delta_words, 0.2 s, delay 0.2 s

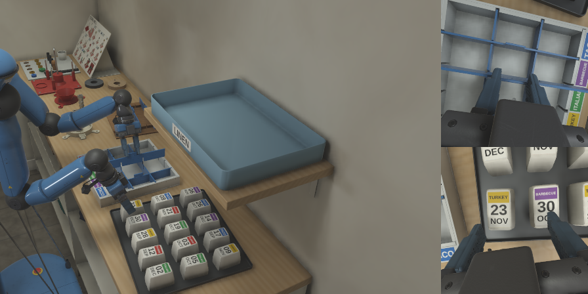R -281 1032 1221, 34 92 20, 50 0 -87, 94. L -308 1014 1513, 19 90 -39, -86 -4 -51, 39. Base. Camera 1141, 3 54 84, 100 -6 0

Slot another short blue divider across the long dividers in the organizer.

L down 25 away 2 tipaway 0 close 8 B500500500
